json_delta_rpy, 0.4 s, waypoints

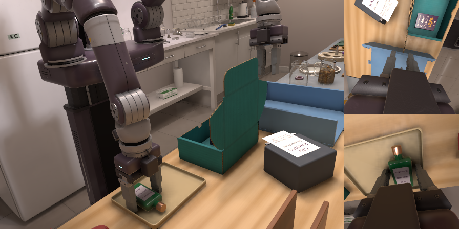R 487 -290 868, -1 0 -100, -2 -100 0, 67. L 578 161 1064, 13 -21 -97, -99 -1 -13, 30. Base. Camera 905 -606 1283, -64 67 -39, 75 66 -9

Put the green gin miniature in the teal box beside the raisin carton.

{"right": {"position": {"x": 0.1, "y": 0.1, "z": 0.2}, "rotation": {"roll": -0.1, "pitch": -0.2, "yaw": 0.0}, "grip": 0.65}, "left": {"position": {"x": 0.0, "y": -0.1, "z": 0.0}, "rotation": {"roll": -0.1, "pitch": 0.0, "yaw": 0.0}}, "base": {"forward": -0.1, "left": 0.0, "turn_left": 0.0}}
